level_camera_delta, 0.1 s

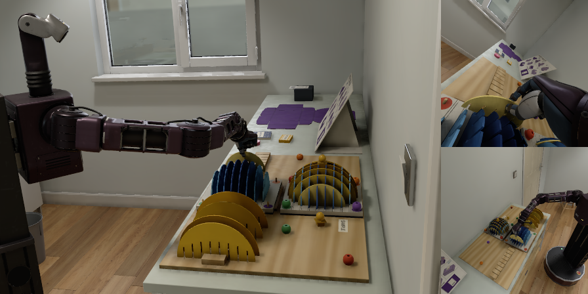R 52 544 1654, 9 96 25, 44 -26 86, 0, tips 17 36 103, 19 47 106, 5 33 54, -8 32 49, -18 32 46. Base. Camera 683, -2 30 95, 100 6 0

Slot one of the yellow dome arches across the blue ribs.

R500514499500500500500t500506498i499495498m500500500r500500500l500500500
